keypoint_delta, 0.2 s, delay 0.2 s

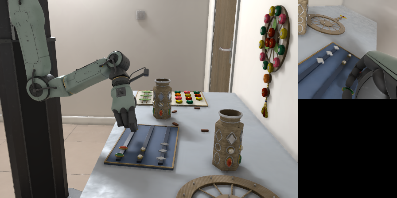R -50 388 917, 21 98 1, -3 1 -100, 2, tips 22 41 129, 25 69 131, 8 54 76, -14 51 68. Camera 431, 0 29 96, 100 -1 0

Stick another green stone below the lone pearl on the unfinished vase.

R563494500457506464465501473t501506497i501494497m500500500r500500500
